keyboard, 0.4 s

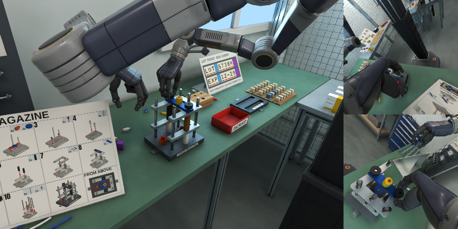R 15 405 828, 0 100 -1, -58 -1 -81, 30, tips 16 24 124, 24 69 126, 7 68 125, -10 44 56, -22 42 50. L -112 338 603, 0 100 0, -100 0 8, 39, tips 15 -20 124, 24 -74 125, 6 -74 125, -10 -40 66, -22 -39 60. Base. Camera 608, 3 52 86, 100 -5 0

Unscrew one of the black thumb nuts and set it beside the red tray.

R> e47 z8 thumb -2 -1 0 index 1 3 0 middle 0 5 0 ring 0 -2 6 little 0 -2 5
